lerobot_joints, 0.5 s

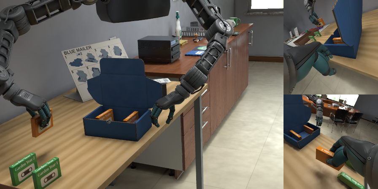R joints -21 75 0 70 125 -75 -78, 330 -576 163, -27 22 -94, 66 75 -1, 12, tips 16 33 124, 21 61 125, 4 59 125, -12 57 122. L joints 44 12 -80 68 93 -48 -58, 393 -117 59, -19 -13 -97, 10 98 -15, 40, tips 15 -19 124, 21 -74 125, 4 -74 125, -13 -75 122. Torso joints 509. Base. Camera 1626 -815 644, -85 43 -31, 47 88 -7
{"right_j1.pos": -20.5, "right_j2.pos": 74.6, "right_j3.pos": 0.1, "right_j4.pos": 69.8, "right_j5.pos": 125.1, "right_j6.pos": -75.0, "right_j7.pos": -78.1, "right_grip.pos": 12, "right_thumb_x.pos": 16.3, "right_thumb_y.pos": 33.2, "right_thumb_z.pos": 123.9, "right_index_x.pos": 20.9, "right_index_y.pos": 60.8, "right_index_z.pos": 125.5, "right_middle_x.pos": 4.5, "right_middle_y.pos": 59.3, "right_middle_z.pos": 125.0, "right_ring_x.pos": -12.4, "right_ring_y.pos": 57.1, "right_ring_z.pos": 122.0, "left_j1.pos": 43.6, "left_j2.pos": 11.5, "left_j3.pos": -80.5, "left_j4.pos": 68.4, "left_j5.pos": 93.3, "left_j6.pos": -48.0, "left_j7.pos": -57.8, "left_grip.pos": 42, "left_thumb_x.pos": 14.8, "left_thumb_y.pos": -18.9, "left_thumb_z.pos": 124.1, "left_index_x.pos": 21.1, "left_index_y.pos": -74.5, "left_index_z.pos": 125.0, "left_middle_x.pos": 4.4, "left_middle_y.pos": -74.1, "left_middle_z.pos": 124.9, "left_ring_x.pos": -12.6, "left_ring_y.pos": -74.8, "left_ring_z.pos": 121.7, "t1.pos": 509.2, "forward.pos": 0.0, "left.pos": 0.0, "turn_left.pos": 0.0}

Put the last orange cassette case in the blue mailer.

{"right_j1.pos": -44.3, "right_j2.pos": 74.8, "right_j3.pos": 18.4, "right_j4.pos": 99.5, "right_j5.pos": 119.4, "right_j6.pos": -55.6, "right_j7.pos": -55.8, "right_grip.pos": 0, "right_thumb_x.pos": 15.3, "right_thumb_y.pos": 49.2, "right_thumb_z.pos": 119.0, "right_index_x.pos": 20.4, "right_index_y.pos": 51.0, "right_index_z.pos": 122.4, "right_middle_x.pos": 3.9, "right_middle_y.pos": 55.3, "right_middle_z.pos": 123.3, "right_ring_x.pos": -12.0, "right_ring_y.pos": 54.4, "right_ring_z.pos": 121.1, "left_j1.pos": 43.5, "left_j2.pos": 11.3, "left_j3.pos": -80.4, "left_j4.pos": 68.0, "left_j5.pos": 93.4, "left_j6.pos": -48.0, "left_j7.pos": -58.2, "left_grip.pos": 43, "left_thumb_x.pos": 14.8, "left_thumb_y.pos": -19.3, "left_thumb_z.pos": 123.7, "left_index_x.pos": 21.4, "left_index_y.pos": -74.8, "left_index_z.pos": 124.9, "left_middle_x.pos": 4.8, "left_middle_y.pos": -74.2, "left_middle_z.pos": 124.9, "left_ring_x.pos": -12.6, "left_ring_y.pos": -75.1, "left_ring_z.pos": 121.9, "t1.pos": 510.9, "forward.pos": 0.0, "left.pos": 0.0, "turn_left.pos": 0.0}
